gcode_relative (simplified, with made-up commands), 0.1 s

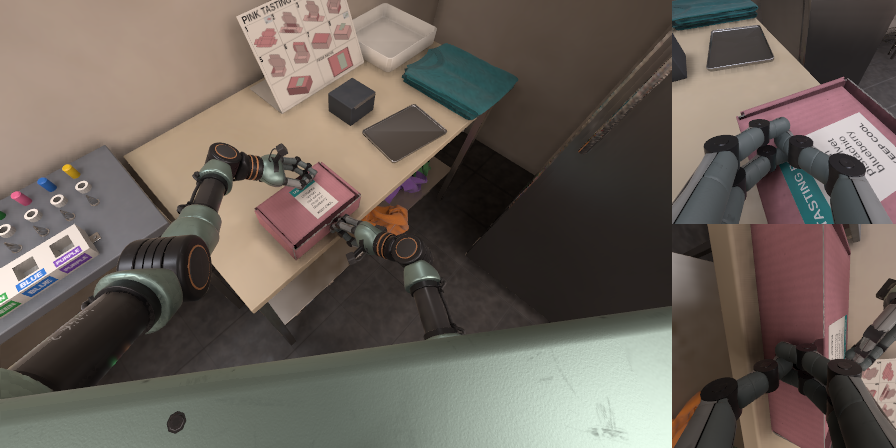R 500 -61 39, 62 60 -50, 41 29 87, 0, tips 0 -1 143, 12 1 145, -12 1 145. L 643 -5 90, 18 -82 -54, -98 -18 -6, 0, tips 0 0 143, 12 -3 146, -12 5 142. Base. Camera 119 -8 747, 49 -6 -87, -13 -99 0

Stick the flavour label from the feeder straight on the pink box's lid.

T2 G91 G1 X-8.7 Y-6.1 Z-1.0 A-1.5 B0.8 C0.1 S0.0
T2 M100 (thumb) 0.0 -2.0 -1.9
T2 M100 (index) 0.0 0.7 -1.0
T2 M100 (middle) 0.0 1.1 -1.3
